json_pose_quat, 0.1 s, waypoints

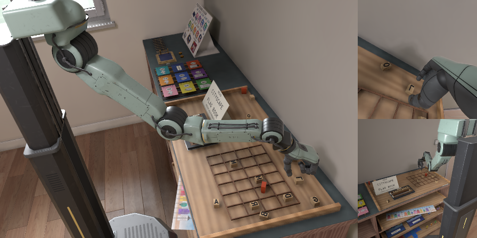R 780 -280 911, -1 1 -100, 99 -15 -1, 31, tips 19 21 149, 19 91 150, 8 52 90, -13 48 79. Base. Camera 280 -1024 1802, 9 81 -58, 98 -19 -12
{"arm": {"position": [0.780, -0.280, 0.911], "rotation": [0.005, -0.758, -0.652, 0.002], "gripper": 0.031, "thumb": [0.019, 0.021, 0.149], "index": [0.019, 0.091, 0.150], "middle": [0.008, 0.052, 0.090], "ring": [-0.013, 0.048, 0.079]}, "base": [0.000, 0.000, 0.000]}

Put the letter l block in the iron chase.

{"arm": {"position": [0.784, -0.282, 0.908], "rotation": [0.000, -0.758, -0.652, 0.001], "gripper": 0.032, "index": [0.019, 0.090, 0.150], "middle": [0.008, 0.053, 0.089], "ring": [-0.013, 0.049, 0.079]}}
